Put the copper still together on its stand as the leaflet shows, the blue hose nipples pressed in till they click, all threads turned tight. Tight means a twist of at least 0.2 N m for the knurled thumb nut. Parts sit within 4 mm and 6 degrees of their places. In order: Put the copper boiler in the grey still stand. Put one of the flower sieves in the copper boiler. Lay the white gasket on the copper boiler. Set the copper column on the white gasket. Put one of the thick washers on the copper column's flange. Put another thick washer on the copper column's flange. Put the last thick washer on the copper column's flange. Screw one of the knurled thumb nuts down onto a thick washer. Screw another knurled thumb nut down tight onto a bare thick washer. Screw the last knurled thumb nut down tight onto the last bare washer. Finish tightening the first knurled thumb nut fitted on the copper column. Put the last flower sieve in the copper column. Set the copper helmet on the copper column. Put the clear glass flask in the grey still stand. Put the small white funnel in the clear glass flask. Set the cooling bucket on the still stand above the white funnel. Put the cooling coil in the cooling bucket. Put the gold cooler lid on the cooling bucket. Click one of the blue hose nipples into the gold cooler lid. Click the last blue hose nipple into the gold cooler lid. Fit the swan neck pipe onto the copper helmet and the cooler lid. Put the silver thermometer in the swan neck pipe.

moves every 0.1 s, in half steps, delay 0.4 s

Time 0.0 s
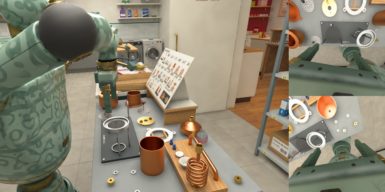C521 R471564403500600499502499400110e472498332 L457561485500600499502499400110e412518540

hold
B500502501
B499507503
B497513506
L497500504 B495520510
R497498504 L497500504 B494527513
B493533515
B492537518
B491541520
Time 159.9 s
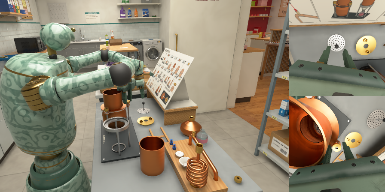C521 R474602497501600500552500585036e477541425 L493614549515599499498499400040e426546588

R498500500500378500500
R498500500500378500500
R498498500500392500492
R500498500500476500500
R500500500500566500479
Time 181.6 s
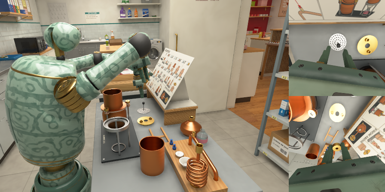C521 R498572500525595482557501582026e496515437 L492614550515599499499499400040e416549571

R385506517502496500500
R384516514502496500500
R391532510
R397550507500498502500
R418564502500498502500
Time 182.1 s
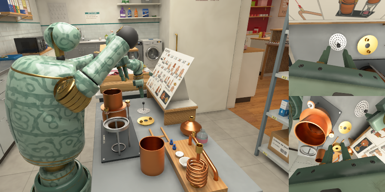C521 R469571507525595483555501584026e483509449 L492614550515599499499499400040e416549571

R441572500
R464562500
R476548500
R486526500
R496508499500498500500
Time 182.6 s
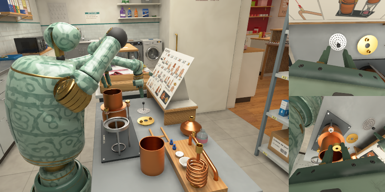C521 R444583509526595483553501585026e471509462 L492614550515599499499499400040e416549571

hold
hold
hold
hold
hold
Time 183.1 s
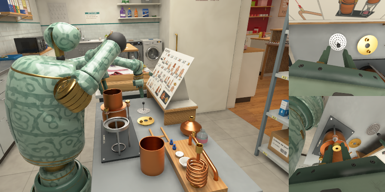C521 R440592509526595483552501585026e469514467 L492614550515599499499499400040e416549571

R503512492502500500500
R507524485
R507524485
R503518492
R498516498
R498516500
R498516500
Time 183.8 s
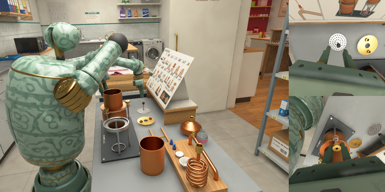C521 R441595508526595484552500585026e471515467 L492614550515599499499499400040e416549571

R500516498
R500512500e498500502
R500504500
hold
hold
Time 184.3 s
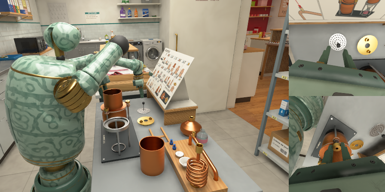C521 R440599507525595484552500585026e471518468 L492614550515599499499499400040e416549571

hold
R502498500502500500511
hold
R500500500
hold
hold
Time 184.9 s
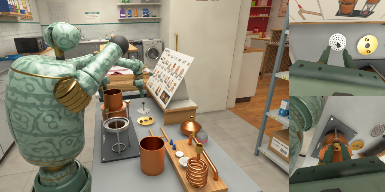C521 R440601507525595484552501585026e471518468 L492614550515599499499499400040e416549571

R498498500503500505500
R498498500508500514500
R498500500513500520500
R500500500514500523500
R498498500516500525500
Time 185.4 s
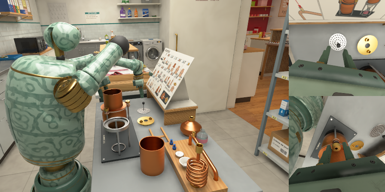C521 R441601507525596485552500585037e472518468 L492614550515599499499499400040e416549571

R498498500513500520500
R498498500509500516500
R498500500506482511492
R498500500503448505500
R500502500500424500504
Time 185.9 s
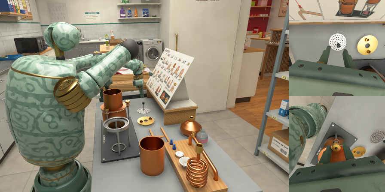C521 R440601507506600496552500585037e483522461 L492614550515599499499499400040e416549571

R500502500500416500500
R500500500500460500491
R500500498500538500500
R500498502500600498486
R500498502500624500500
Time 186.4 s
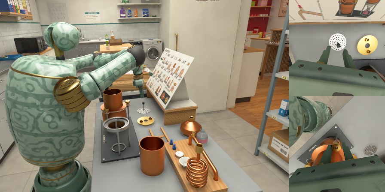C521 R440601507500600500516500599034e490529459 L492614550515599499499499400040e416549571

R500498502500626500500
R499498504500628500500
R499498504500626500500
R501498504500626500500
R501498504500574500510
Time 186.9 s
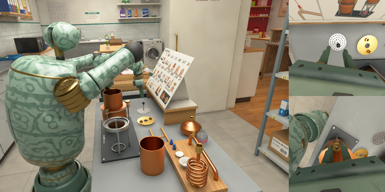C521 R440601507500600500564500577026e488525458 L492614550515599499499499400040e416549571

R501498504500478498503e504508503
R502500502500408500500
R502500500500382500500
R500498498500376498504e536552504
R502500498500376498500
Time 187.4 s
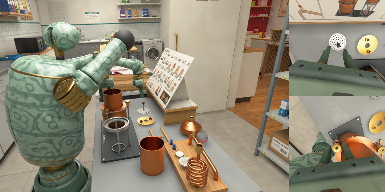C521 R440601507500600500600500503036e479512457 L492614550515599499499499400040e416549571

R500500500500376500500
R500500500500378500500
R498498500502430500492
R498500498500524500500
R498500502500596498485
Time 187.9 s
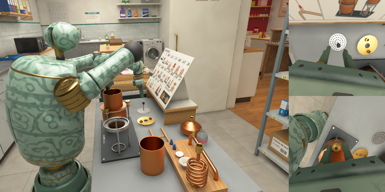C521 R440601507500600500546500589033e488524458 L492614550515599499499499400040e416549571

R498500502500620498500
R497500504500626500500
R499500504500628500500
R499500506500626500500
R501500506500626500500
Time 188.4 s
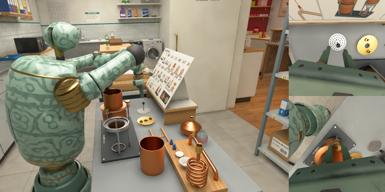C521 R440601507500600500546500589026e490528458 L492614550515599499499499400040e416549571

R501500506500598500500e456452496
R503498507502552498500
hold
hold
hold
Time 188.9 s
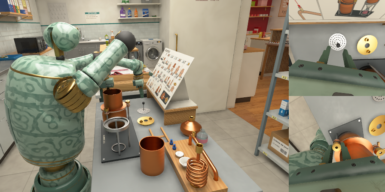C521 R440601506500600499600500500026e480513457 L492614550515599499499499400040e416549571

hold
R503498507502452498510
R503498507502404498508
R503498507502382500500
R500500500502378500500
R498500498502378500500
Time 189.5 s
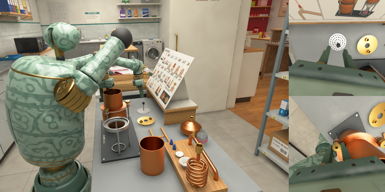C521 R440601506500600499599500487026e477510457 L492614550515599499499499400040e416549571

R498500498500376500500
R500500500500376498500
R498500500500392498492
R498500500500476500500
R500500502500568500486
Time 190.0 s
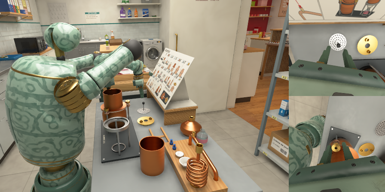C521 R440601507500600500565500576034e488524458 L492614550515599499499499400040e416549571

R500500502500614500500
R500500502500626498500
R499500504500628498500e460430495
R499500504500628500500
R501500504500626500500
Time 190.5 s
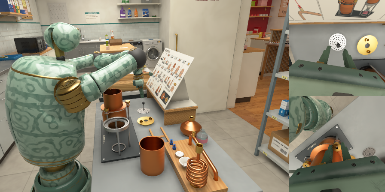C521 R440601507500600499526501597026e491530459 L492614550515599499499499400040e416549571

R501500504500610500510
R501500504500528498503
R500500502500438498497
R500498498500390500500e538546503
R500498498500378500500
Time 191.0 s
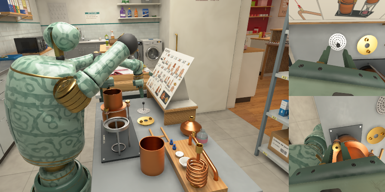C521 R440601507500600500598500520026e481514457 L492614550515599499499499400040e416549571

R500500500500376500500
R500500500500376500500
R500500500502378500500
R500500498502394500492
R498500498500476498500
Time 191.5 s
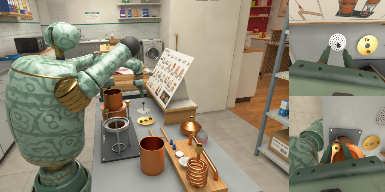C521 R440601507500600500580500560033e485520458 L492614550515599499499499400040e416549571

R500500502500566498485
R500500502500614500500
R500500502500624500500
R499500504500626500500
R499500504500628500500
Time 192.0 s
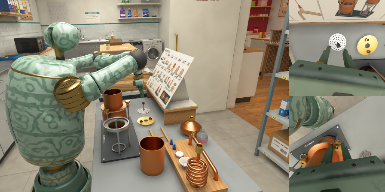C521 R440601507500600500509500600027e491532459 L492614550515599499499499400040e416549571

R501500504500628500500e452440498
R501500504500610500510
R501500504500528498500
R501500504500438498500
R500498500500390500500
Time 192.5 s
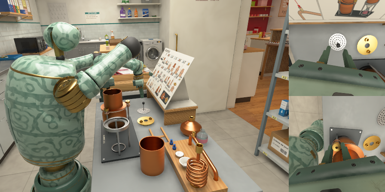C521 R440601507500600500591500541026e484518458 L492614550515599499499499400040e416549571

R500498498500378500500e540554503
R500500500500376500500
R498500500500378500500
R500500500502378500497
R500500498502392500489
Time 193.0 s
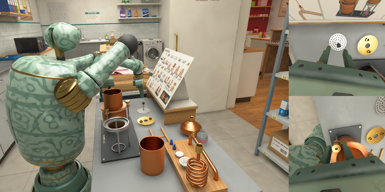C521 R440601507500600500591500540036e484518458 L492614550515599499499499400040e416549571

R498500498500476498500
R500500502500566498490
R498500502500616500486
R500500502500626500500
R499500504500628500500
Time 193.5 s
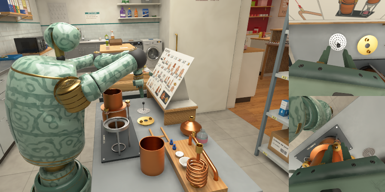C521 R440601507500600500507500600027e492533459 L492614550515599499499499400040e416549571

R499500504500628500500
R499500506500628500500e452438498
R501500506500618500500
R501500506500578500500
R503500507502532498500
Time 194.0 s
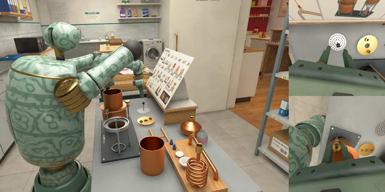C521 R440601507500600500579500561026e486521458 L492614550515599499499499400040e416549571

R503500507502508498500
hold
R503500507502496498510
R503500507502454498503
R503500505502408498505
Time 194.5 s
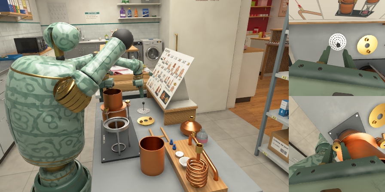C521 R440601506500600499599500488026e478511457 L492614550515599499499499400040e416549571

R502500498502382500500
R500498498500376500500e538554505
R498498500500376500500
R498500500500378500500
R500502498500378500500
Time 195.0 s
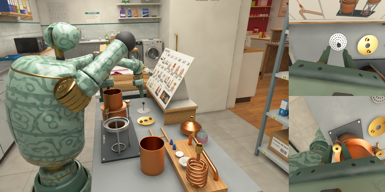C521 R440601508500600500598500520034e482515458 L492614551515599499499499400040e416549571

R500500500502392498492
R498498500502476498500
R500500502500568498486
R500500502500614500500
R500500502500626500500
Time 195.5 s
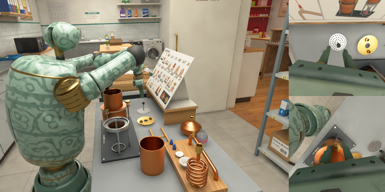C521 R440601507500600499525501597033e491530459 L492614550515599499499499400040e416549571

R499500504500628500500
R499500504500628500500
R499500504500628500500
R501500506500610500510
R501500506500528500503e484482499
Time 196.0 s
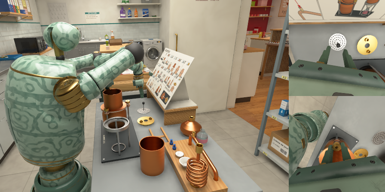C521 R440601507500600500564500577026e488524458 L492614550515599499499499400040e416549571

R500498502500438500497
R500498498500388500500
R500498498502378500500
R500500500502378500500
R498500500500376498500
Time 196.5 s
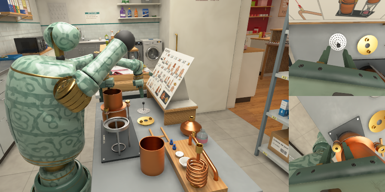C521 R440601508500600500600500502029e480513458 L492614550515599499499499400040e416549571

R500500498500378498500
R500500498500394500492
R498500500500476500500
R500500502500566498486
R498500502500616498500
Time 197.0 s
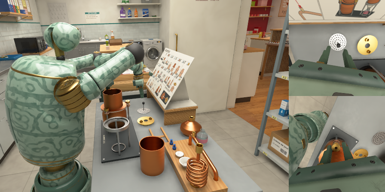C521 R440601507500600500546500589033e489527458 L492614550515599499499499400040e416549571

R500500502500626500500
R499500504500626500500
R499500504500626500500
R499500504500628498500
R501500506500612498510
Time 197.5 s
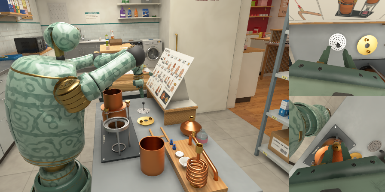C521 R440601507500600499546500589026e489527458 L492614550515599499499499400040e416549571

R501500506502530500500e484482499
R501500504502440500500
R500498498502390500500
R500498498502378498500
R500500500500376498500
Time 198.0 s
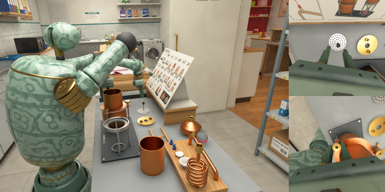C521 R440601507500600499600500503031e480513457 L492614550515599499499499400040e416549571

R500500500500376498500
R500500500500376500497
R498500498500394500489
R498500498500476500500
R500500502500568498490
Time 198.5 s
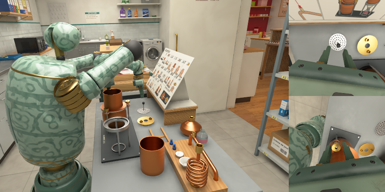C521 R440601507500600500565500576036e488524458 L492614550515599499499499400040e416549571

R498500502500616498486
R500500502500626500500
R499500504500628500500
R499500504500626500500
R499500506500626500500
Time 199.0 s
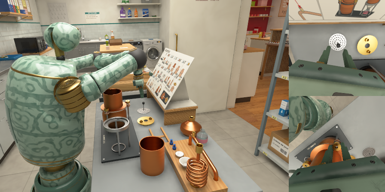C521 R440601507500600500525500597026e491530459 L492614550515599499499499400040e416549571

R501500506500618498500
R501500506502578498500
R503500507502534498500
hold
hold
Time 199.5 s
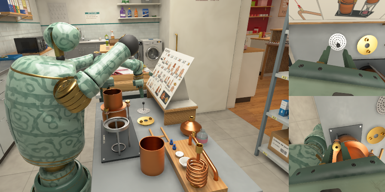C521 R440601506500600499598500521026e482516457 L492614550515599499499499400040e416549571

R503500507502454500510e514514500
R503500507502404500508
R504500503502380498500
R500500498502378498500
R498498498500378498500
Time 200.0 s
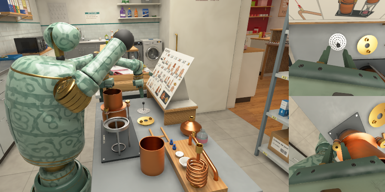C521 R440601506500600499599500487026e478511457 L492614550515599499499499400040e416549571

R498500500500376500500
R500500500500376500500
R500500500500394500492
R498500500500476500500
R498500500500566500480
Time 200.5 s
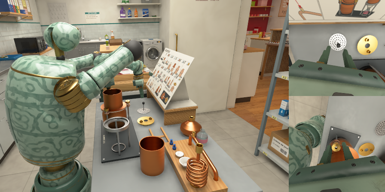C521 R440601507501600500565500576034e488524458 L492614550515599499499499400040e416549571

R498500502500614498500
R497500504500626498500
R497500504500628500500
R499500506502628500500
R499500506502628500500
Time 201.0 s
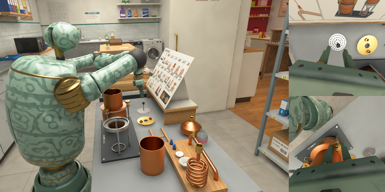C521 R441601507500600499526501597026e491531459 L492614550515599499499499400040e416549571

R501500506502610498510
R501500506500528498503
R501500506500438500506e520526503
R502498500502390500500
R500498498502378500500
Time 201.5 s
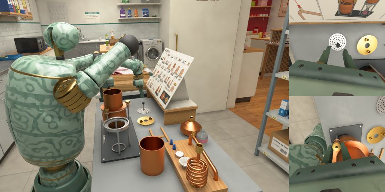C521 R440601506500600499598500520026e482516457 L492614550515599499499499400040e416549571

R498500500502376500500
R498500500500376500500
R500500498500378498500
R500500500500392498492
R498500500500476500500
